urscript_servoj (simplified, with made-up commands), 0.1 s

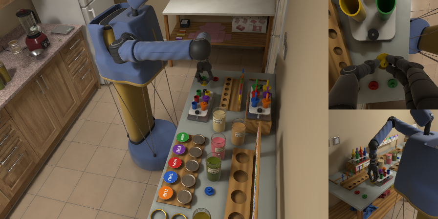R joints 103 2 -108 122 -67 3 23, 471 149 104, -3 0 -100, -99 -10 3, 14, tips 0 -20 177, 15 15 178, -15 17 178. Torso joints 698. Base. Camera 1188 -1379 1397, -44 59 -68, 86 50 -11
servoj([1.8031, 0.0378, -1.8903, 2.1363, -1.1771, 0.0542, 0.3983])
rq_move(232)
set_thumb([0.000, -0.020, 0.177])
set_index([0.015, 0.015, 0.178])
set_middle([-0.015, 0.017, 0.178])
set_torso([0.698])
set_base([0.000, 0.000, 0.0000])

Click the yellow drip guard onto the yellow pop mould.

servoj([1.8610, 0.1177, -1.8932, 2.1538, -1.1794, 0.1036, 0.2753])
rq_move(255)
set_thumb([0.000, -0.007, 0.172])
set_index([0.015, 0.008, 0.175])
set_middle([-0.015, 0.008, 0.175])
set_torso([0.697])
set_base([0.000, 0.000, 0.0001])
